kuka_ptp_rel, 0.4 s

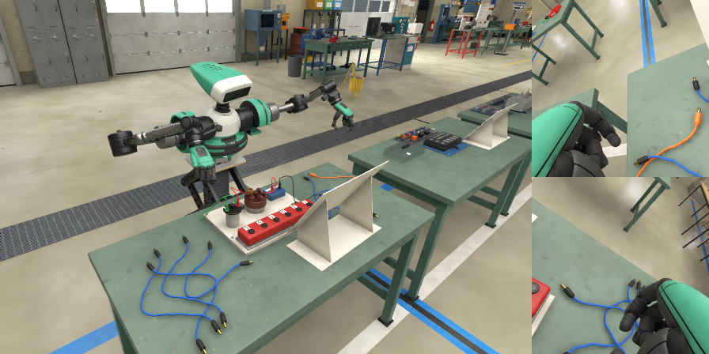R joints 139 83 -102 121 -98 85 -135, 460 -328 291, -1 0 -100, 99 -14 -2, 10, tips 17 29 106, 18 64 108, 7 44 74, -10 40 66, -22 39 59. L joints 54 93 -13 110 79 -91 39, 448 457 324, 1 -1 -100, -92 -39 0, 30, tips 18 -17 116, 15 -80 121, 6 -44 74, -10 -40 66, -21 -39 60. Torso joints 213. Base. Camera 1420 -871 917, -66 57 -48, 64 77 4

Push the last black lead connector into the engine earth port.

R: GRIP(9.9)
L: PTP_REL {A1 -0.01, A2 -0.05, A3 0.01, A4 -0.04, A5 -0.04, A6 -0.02, A7 -0.03}
L: GRIP(71.1)
L: SET_thumb({thumb_x -2.4, thumb_y 16.3, thumb_z 0.0})
L: SET_index({index_x 0.7, index_y -12.6, index_z -1.8})
